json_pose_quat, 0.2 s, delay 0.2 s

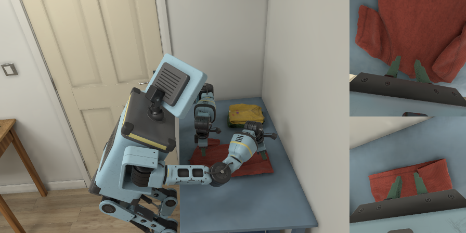R 664 25 38, 32 8 -95, -3 -100 -9, 32. L 350 78 49, -1 10 -100, -6 -99 -9, 37. Base. Camera 315 -1152 1157, -7 82 -57, 99 0 -11
{"right": {"position": [0.664, 0.025, 0.038], "rotation": [0.043, -0.986, 0.020, -0.160], "gripper": 0.032}, "left": {"position": [0.350, 0.078, 0.049], "rotation": [0.048, -0.998, 0.031, 0.006], "gripper": 0.037}, "base": [0.000, 0.000, 0.000]}

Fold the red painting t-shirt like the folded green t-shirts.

{"right": {"position": [0.667, 0.027, 0.050], "rotation": [0.023, -0.987, 0.055, -0.147]}, "left": {"position": [0.362, 0.106, 0.062], "rotation": [0.030, -0.998, 0.061, 0.005], "gripper": 0.034}}
